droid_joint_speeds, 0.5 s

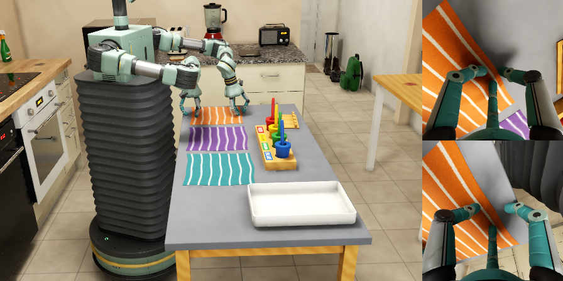R joints 78 -7 -98 107 -137 105 120, 299 124 15, 0 1 -100, -79 61 0, 50, tips 0 -34 146, 29 16 146, -29 16 147. L joints 74 40 -87 109 -153 106 58, 514 205 17, 24 10 -97, 90 36 26, 24, tips 0 20 145, 18 -10 145, -18 -10 145. Torso joints 386. Base. Camera 1113 -1667 739, -34 85 -41, 93 36 -3

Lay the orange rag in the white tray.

[0.00, 0.00, 0.00, 0.00, 0.00, 0.00, 0.00, 0.62, 0.000, 0.000, 0.000, 0.000, 0.000, 0.000, 0.000, 0.000, 0.000, 0.00, 0.00, 0.00, 0.01, 0.00, 0.00, 0.00, 0.80, 0.000, 0.016, 0.009, 0.021, -0.012, 0.012, -0.021, -0.012, 0.012, 0.000, 0.000, 0.000, 0.000]
